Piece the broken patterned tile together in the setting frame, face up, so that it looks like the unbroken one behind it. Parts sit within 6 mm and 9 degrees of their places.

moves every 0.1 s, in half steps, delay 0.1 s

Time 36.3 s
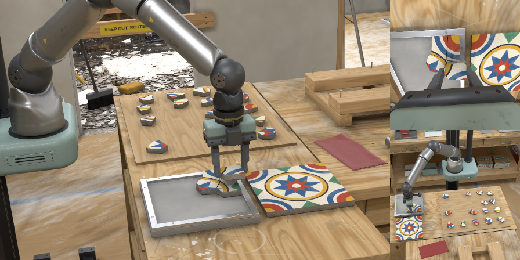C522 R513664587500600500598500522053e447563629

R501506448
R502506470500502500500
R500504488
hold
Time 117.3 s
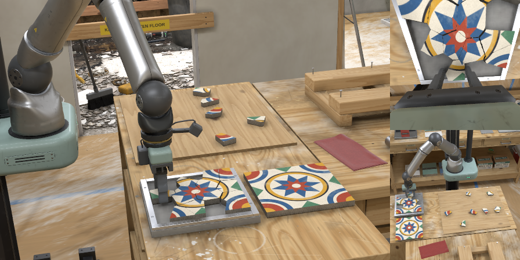C522 R473672579500600500519500402051e437551634

hold
R500486502
R499472506
R495466534
R493468568500498500509
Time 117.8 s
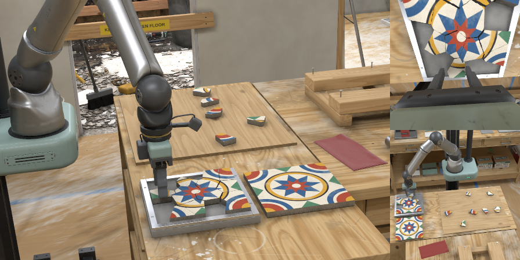C522 R473668581500600500519500402051e436550636

R489476595498494500500
R486490611500490500500
R486498617500490500500
R486500617500490500500
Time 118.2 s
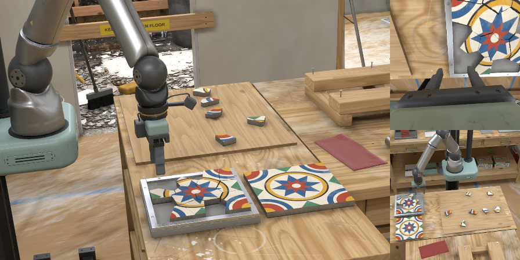C522 R470664603500600500525499403060e429541648

R485500619502490500500
R486500617502490500500
R485500619500490500500
R485500619500490502500
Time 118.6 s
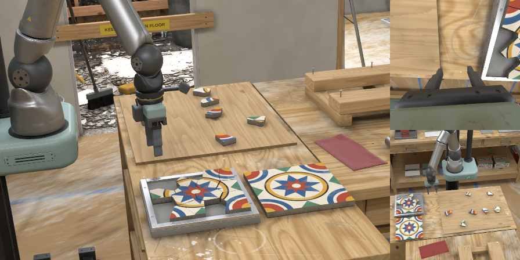C522 R467664629501600499532499405060e421535659

R486500617502492502500
R488500617502492500500
R485500619500490500500
R485500619500490500500
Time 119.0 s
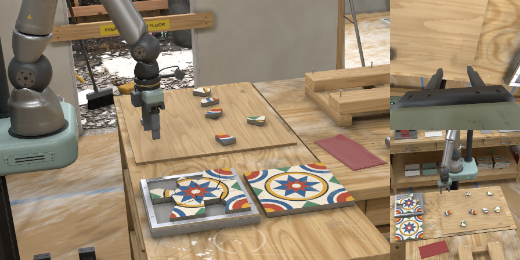C522 R464664655500600499538499408060e414532668

R486500617502490500500
R486500617502490500500
R488500615502492500500
R489504609502492500500
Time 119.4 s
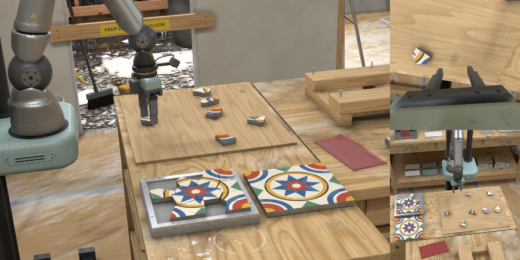C522 R461664678500600499545499410060e410531676

R489508591500492500500
R492510572
R494514546502498500500
R497514524
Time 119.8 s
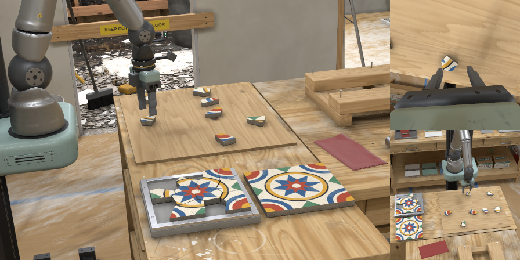C522 R459666699500600499549499413060e411532683

R499508510
hold
hold
hold
hold
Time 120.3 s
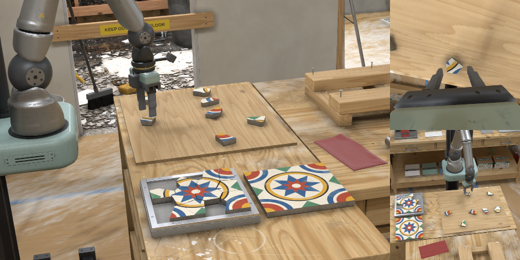C522 R458668702500600500549500413060e413532684

R500508500
R500518500500498500500e514506516
R502522500
R500522502500498500500
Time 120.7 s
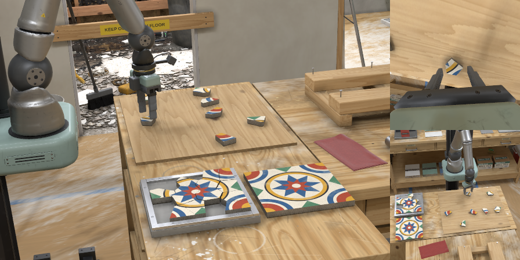C522 R458670702500600500550500413060e415533686

R500518500
R500512500
R500506500
hold
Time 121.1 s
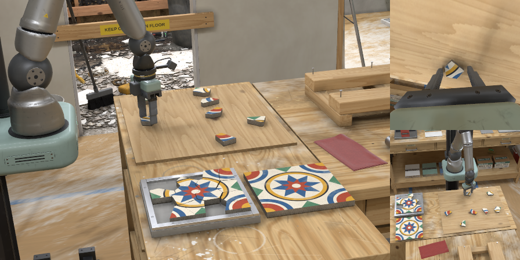C522 R458674702500600500550500414060e419535688

hold
R500500500500500500474
hold
hold
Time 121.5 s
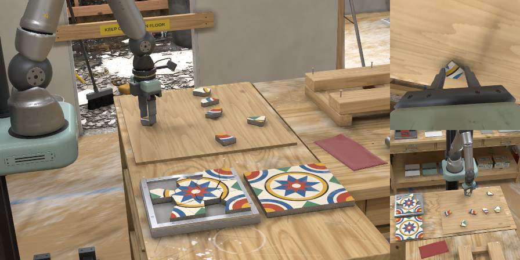C522 R458674702500600500550500414046e419535688

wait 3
R500484500
R501470492
R506464460500510500500
R512466427500522500500
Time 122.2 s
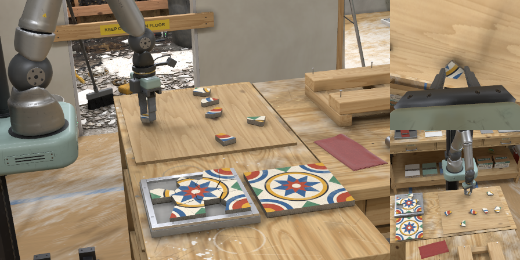C522 R458670702500600500550500414046e416533686

R516476401500538500500
R518490383500552500500
R519496377498556500500
R517498377498556500500
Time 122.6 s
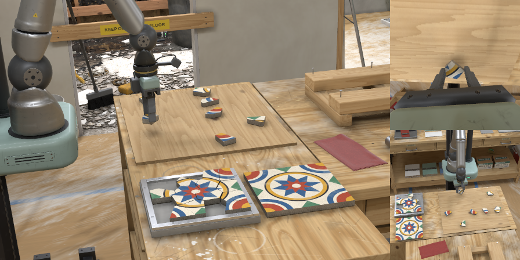C522 R462665681500600501525500403046e412531678

R519498377498556500500
R519496377500558500500
R519496377500558500500
R519496377498556500500
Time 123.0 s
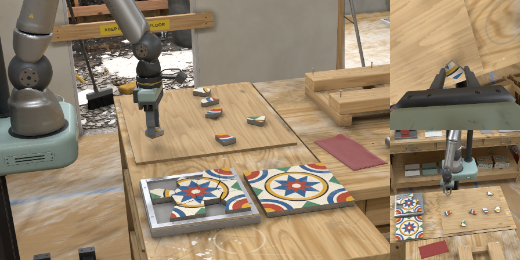C522 R466664654500600500481500402046e416532671

R521496378498556502500
R521496380500556500500
R519498379500556500500
R519498377498556500500
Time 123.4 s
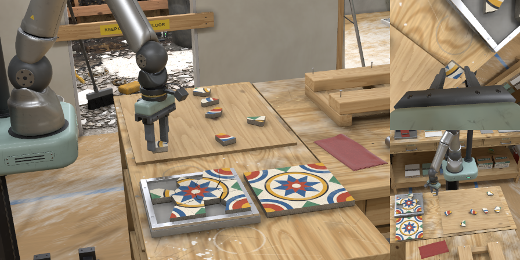C522 R469664630499600500446500416046e425536664

R521498382498556500500
R518498387498554500500
R516500403500540500500
R513504423500526500500
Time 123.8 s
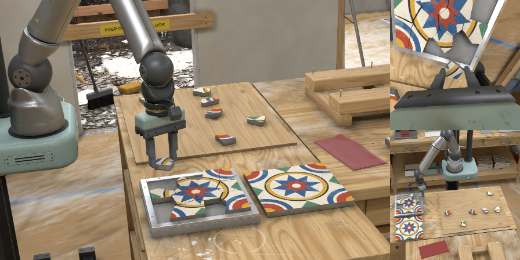C522 R474663601499600500413499451046e436543655

R507506447498516498500
R504506470
R502504488
hold
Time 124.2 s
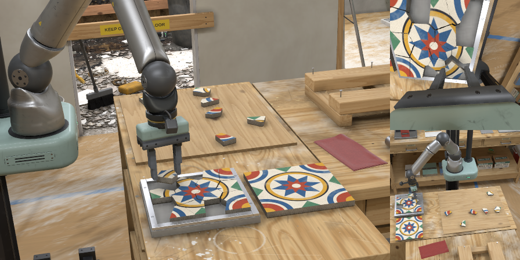C522 R476664588500600500407500463046e441548649

hold
hold
hold
R502506500
R502514500
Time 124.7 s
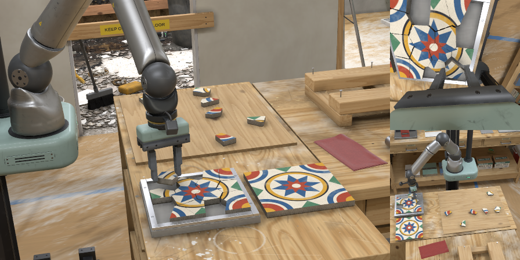C522 R476665588500600500407500463046e441548648

R502516500
R500516500
R502514498
R502512498
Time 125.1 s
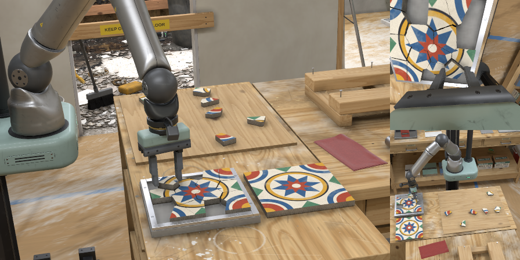C522 R476668588500600500407500463046e442550647

R502508498
R502504498
hold
hold
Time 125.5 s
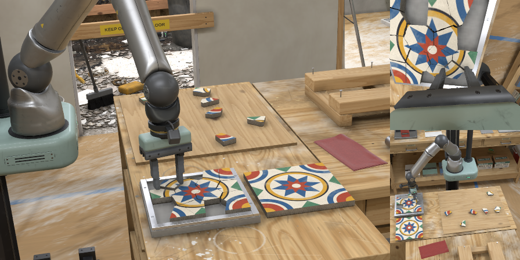C522 R477670587500600500407500463046e443551646

hold
R500500500500500500510
R498500500500500500505
hold
hold
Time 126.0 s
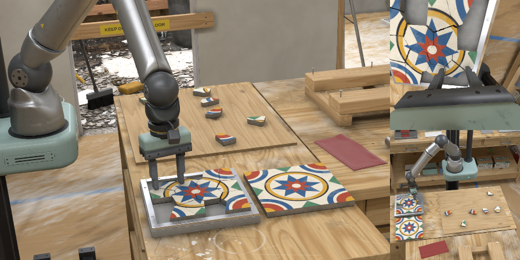C522 R477670587500600500407500463051e443551646

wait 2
R502486502e500498512
R504472513500498500516
R509472550500482500500
R514480587500462502500
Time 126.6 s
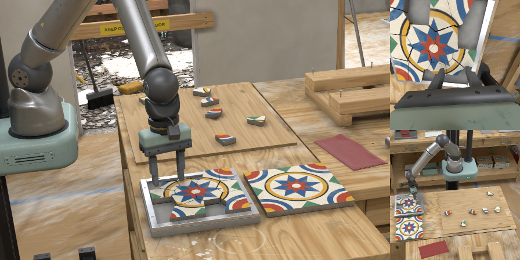C522 R477667589500600500407500462053e443550649

R521490612500434502500
R523498622500412500500
R523500624500404500500
R523500626500402500500
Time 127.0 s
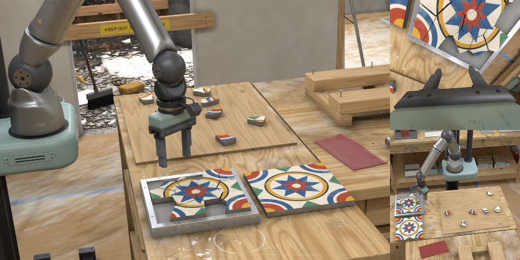C522 R481664608500600500428499431067e436543658

R523500626502400500500
R523500626502400500500
R525500625500402500500
R525500625500402500500
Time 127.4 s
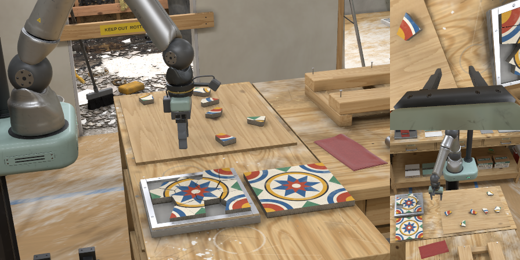C522 R486664636500600500497500400067e431539665

R525498627500402500500
R524500629500402500500
R522500628502402500500
R523500626502402500500
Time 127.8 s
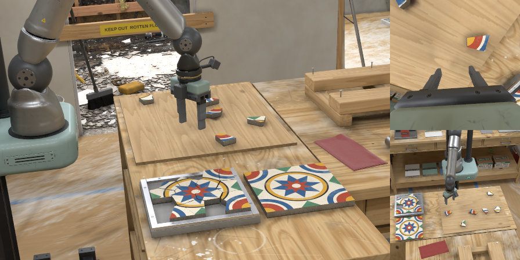C522 R492664668500600499574499432067e431539672

R525500627500402500500
R524502629500402500500
R524500629502402500500
R523500626502402500500
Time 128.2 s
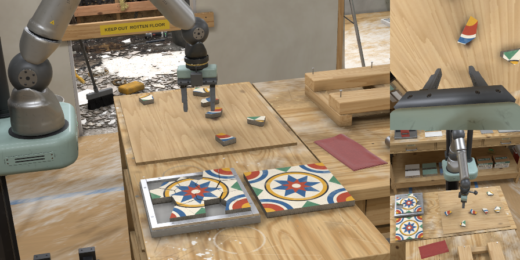C522 R497664696500600499600500502067e435542677

R521502624500404500500e535530537
R520504620500410500500
R518508603500430500500
R515512581502456498500
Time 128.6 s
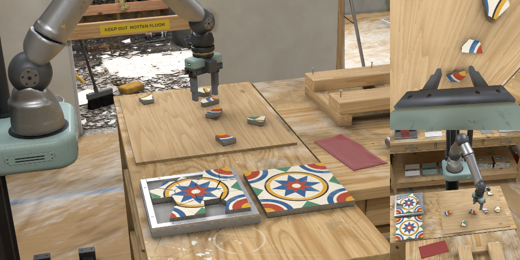C522 R501664721500600500578500562067e444549685

R509514552502478498500
R504514527500492500500
R502508512
hold
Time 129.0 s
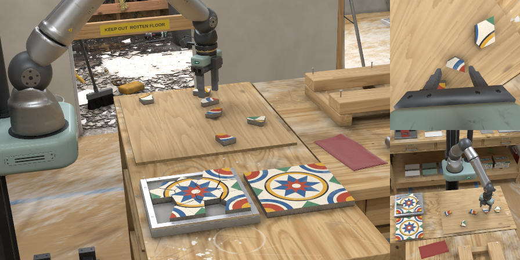C522 R504667737500600500556500583067e449554690

R500500498
hold
hold
hold
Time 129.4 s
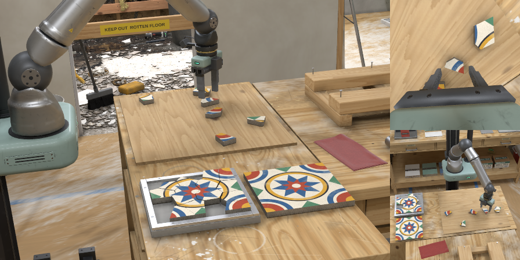C522 R504668737500600500556500583067e449555690

R498510498
R499520496500498500500
R498526498
R498526498
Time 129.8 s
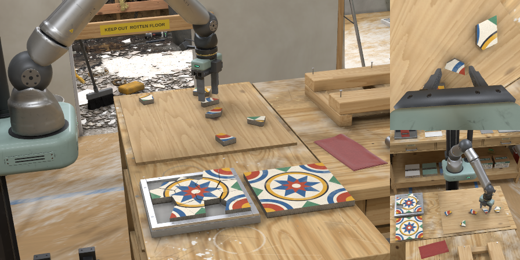C522 R504670737500600500556500583067e450555691

R498522500
R500514500
R500506500
hold
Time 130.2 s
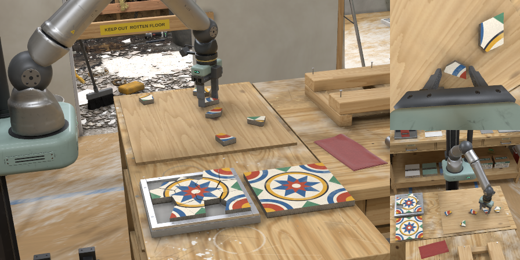C522 R504675736500600500555500583067e451557691

R500500498500500500474
hold
R500500500
hold
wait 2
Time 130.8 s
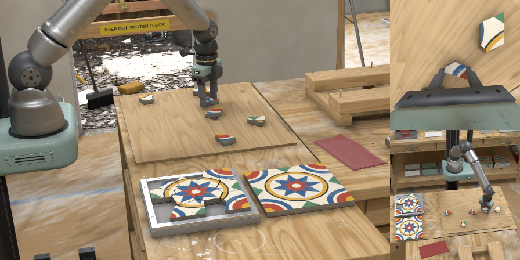C522 R504675736500600500555500583052e451558691

R500486500
R499472494500502500500
R493464465500514500500
R488464430500530500500
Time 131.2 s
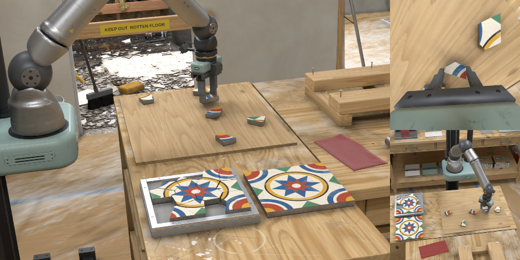C522 R504672736500600500556500583052e450556690

R483474403500558500500
R478490386500582500500
R476496382500592500500
R478496380500594500500
